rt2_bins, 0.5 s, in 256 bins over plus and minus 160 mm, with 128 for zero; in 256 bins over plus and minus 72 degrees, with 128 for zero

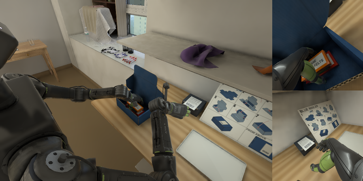R 640 -204 995, 65 34 -68, 46 -89 0, 60, tips 15 10 124, 21 84 125, 4 84 125, -12 85 122, -27 83 111. L 535 37 886, 1 7 -100, -100 6 -1, 85, tips 15 4 124, 21 -98 125, 4 -95 125, -13 -96 122, -28 -95 107. Base. Camera 102 -405 1518, 55 56 -61, 72 -70 1

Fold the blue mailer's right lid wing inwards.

0 108 161 127 128 127 119 97 128 128 128 128 128 128 128 128 128 128 128 128 128 128 128 128 128 128 128 128 128 38 128 127 128 128 129 129 128 127 128 128 128 128 128 128 128 128 128 128
